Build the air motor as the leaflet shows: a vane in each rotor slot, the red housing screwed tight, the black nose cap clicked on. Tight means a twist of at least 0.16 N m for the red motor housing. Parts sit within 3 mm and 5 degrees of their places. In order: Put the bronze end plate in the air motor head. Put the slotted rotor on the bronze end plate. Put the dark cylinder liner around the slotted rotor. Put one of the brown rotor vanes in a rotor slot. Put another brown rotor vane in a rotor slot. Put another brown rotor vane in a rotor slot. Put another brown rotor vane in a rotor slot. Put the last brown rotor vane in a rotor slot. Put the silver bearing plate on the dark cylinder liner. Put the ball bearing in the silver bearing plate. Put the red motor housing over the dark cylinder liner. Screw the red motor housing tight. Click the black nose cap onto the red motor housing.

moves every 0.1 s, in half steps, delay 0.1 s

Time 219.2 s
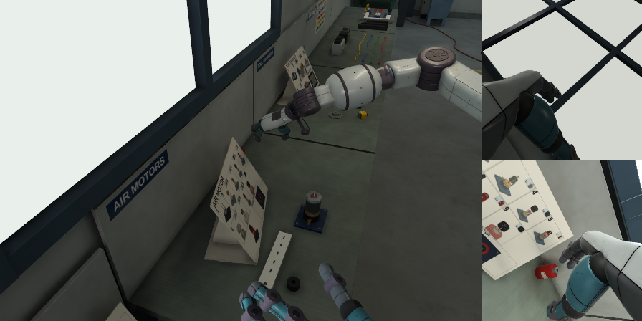C535 R524684555500584553400500500083t521507653i533611655m509610654e661610535 L516600319449482584575539554119t521514652i530370654m506370654e609727286

R442540586525446505500e471522492
R455548567519456507500e471522492
R469548549514466506500
R477550536512472507500
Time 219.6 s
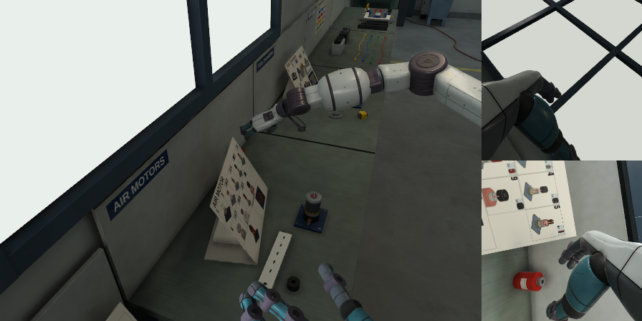C535 R512691571477575562406500465083t521507653i533609655m509610654e655615533 L516600319449482584575539554119t521514652i530370654m506370654e609727286

R482554530512474507500
R487558525510474505500e499582502
R489566520510476505500e506602505
R494570516510478505500e511606501
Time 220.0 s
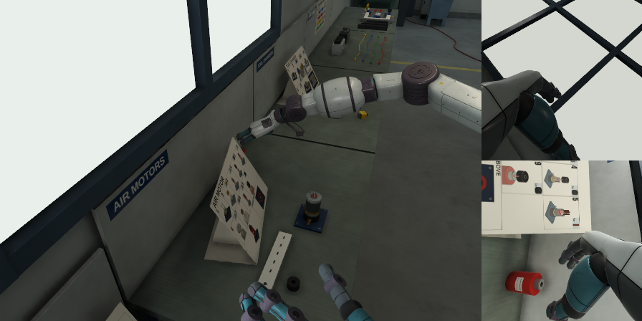C535 R507702576463570561414500448083t521507653i533609655m509610654e653630533 L516599319449482584575539554119t521513652i530370654m506370654e609727286

R499564511508480506500
R500540506506486505500
R502522501
hold
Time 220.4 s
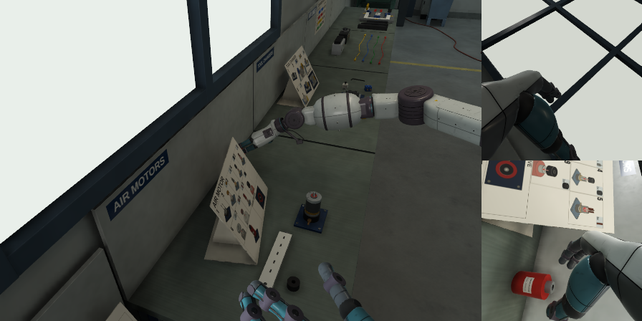C535 R506713579454566559421500438083t521507653i533609655m509610654e655644533 L516599319449482584575540553119t521514652i530370654m506370654e609727286

hold
hold
hold
R524490489
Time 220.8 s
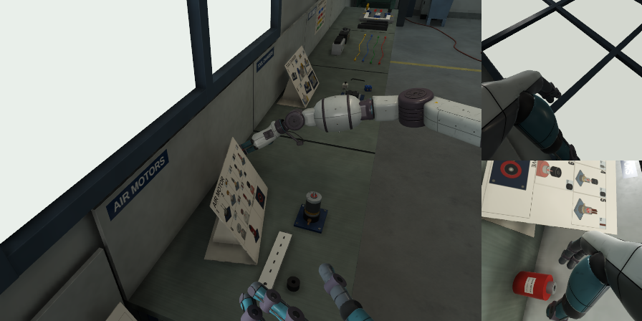C535 R506713578453566559421500438083t521507653i533609655m509610654e655644533 L516600319449482584575539554119t521514652i530370654m506370654e609727286

R550478479
R569468473
R572472468e573438526
R562478471e562446519
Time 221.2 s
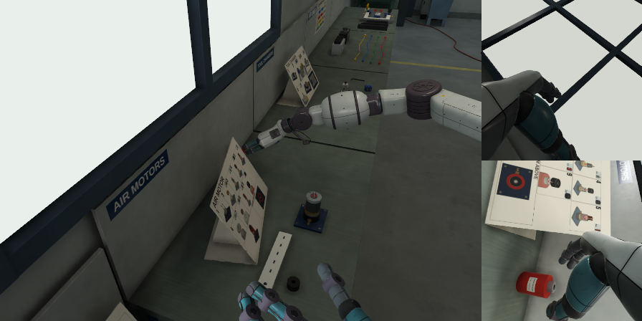C535 R517709574453565560421500439083t521507653i533609655m509610654e668633539 L516599319449482584575540554119t521514652i530370654m506370654e609727286

R546482478e550462512
R525492486e529484508
Re511496503
hold
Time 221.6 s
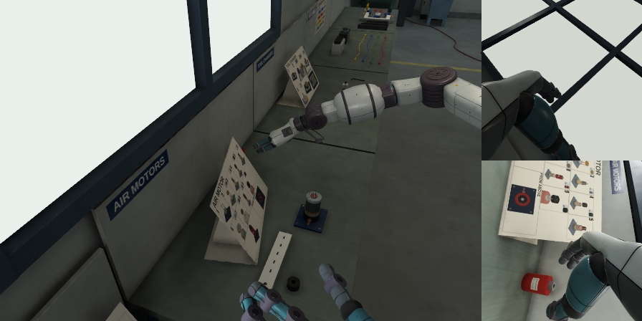C535 R525706571453565560421500438083t521507653i533609655m509610654e674629541 L516600319449482584575539554119t521514652i530370654m506370654e609727286

hold
hold
R502502499
hold
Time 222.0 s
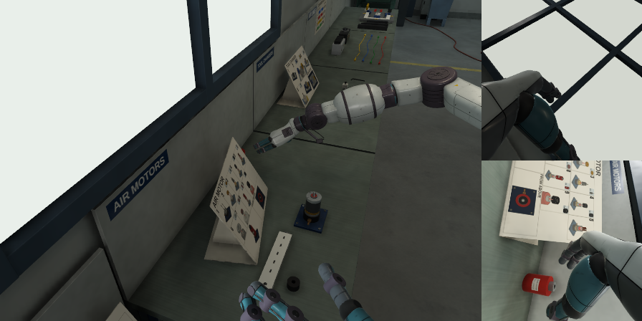C535 R525706571454566560421500438083t521507653i533609655m509610654e675628541 L516599319449482584575539554119t521514652i530370654m506370654e609727286

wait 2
B500498500
B500491500
B501482500
R504504505 B501475500
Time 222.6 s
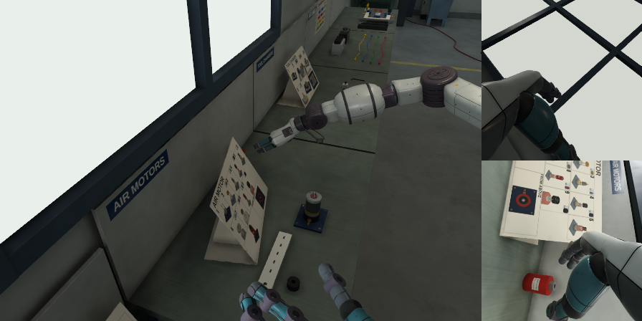C535 R525705572454565560421500438083t521507653i533609655m509610654e676628544 L517600320449482584575539554119t521513652i530370654m506370654e610727289

R505506509 B501473500
B501475501
B501482501
hold
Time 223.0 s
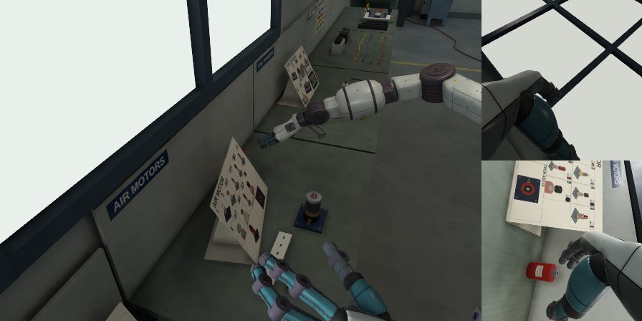C535 R530707584453566559421500438083t521507653i533609655m509610654e679628553 L521599332449483584575540553119t521514652i530370654m506370654e614727299

hold
hold
hold
hold
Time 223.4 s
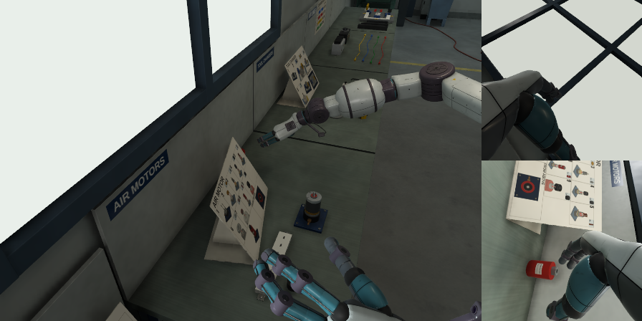C535 R529706582453565559421500438083t521507653i533609655m509610654e679628553 L521600331449482584575539554119t521513652i530370654m506370654e614727299

hold
hold
hold
hold
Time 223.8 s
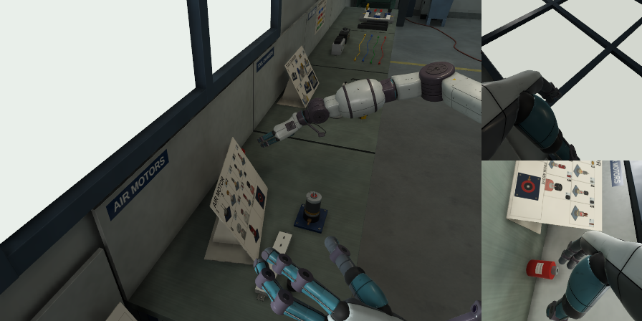C535 R530706584453566559421500438083t521507653i533609655m509610654e679628554 L521599332449482584575540554119t521514652i530370654m506370654e614727299

R474506495
R448516494
R426524490
R418526491
